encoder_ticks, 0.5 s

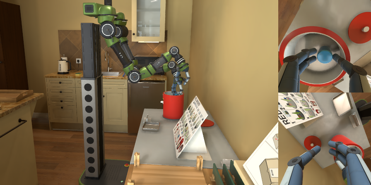R joints -9 24 104 -22 -92 -152, 623 -178 333, 1 0 -100, -89 45 -1, 20, tips 0 -19 146, 12 18 147, -12 18 147. L joints -19 21 86 22 -74 145, 599 -1 204, -1 1 -100, 59 -81 -2, 41, tips 0 29 145, 12 -29 147, -12 -29 147. Torso joints 786. Base. Camera 485 -1899 656, -10 97 -23, 99 11 1
1946,2317,3229,1797,997,319,20,0,-19,146,12,18,147,-12,18,147,1829,2282,3025,2301,1207,3701,41,0,29,145,12,-29,147,-12,-29,147,786,0,0,2048

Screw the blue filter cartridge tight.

1946,2317,3229,1797,998,319,19,0,-19,145,12,18,147,-12,18,147,1812,2263,3050,2213,1258,3847,40,0,27,145,12,-26,147,-12,-26,147,786,0,0,2048
